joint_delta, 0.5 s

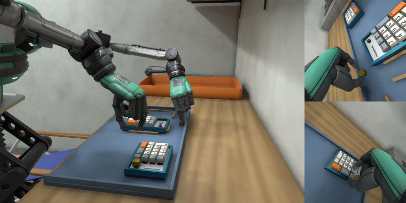R joints 122 59 -124 129 -127 71 -86, 472 -197 115, 0 0 -100, 97 -26 0, 15, tips 15 26 125, 15 68 126, 7 44 74, -10 40 66, -21 40 59. L joints 84 21 -84 50 114 -60 -85, 641 58 49, 24 -3 -97, 14 99 0, 17, tips 15 -25 125, 15 -69 126, 7 -44 74, -10 -40 66, -22 -39 60. Torso joints 234. Base. Camera 498 -825 347, 4 96 -27, 100 -5 -1

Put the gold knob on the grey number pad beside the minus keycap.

R499500500500499500500499t500500500i500500500m500501499r500500500l500500500 L493491480481521515479496t500495500i500504500r500500500l501500499
